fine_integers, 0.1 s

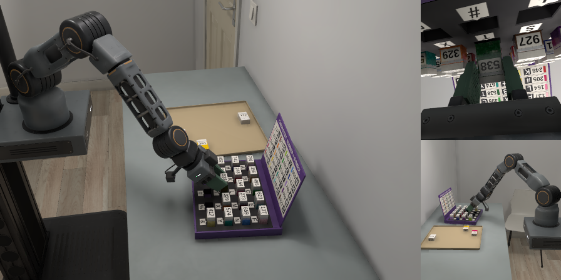R 562 -349 78, 68 -7 -73, 11 99 1, 33. Base. Camera 383 -1138 804, 15 79 -59, 98 -18 2
56238,-34854,7762,1292,23875,-408,3334,0,0,0

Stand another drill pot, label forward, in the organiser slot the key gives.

56331,-34893,7353,1294,23865,-420,2947,2,-1,2
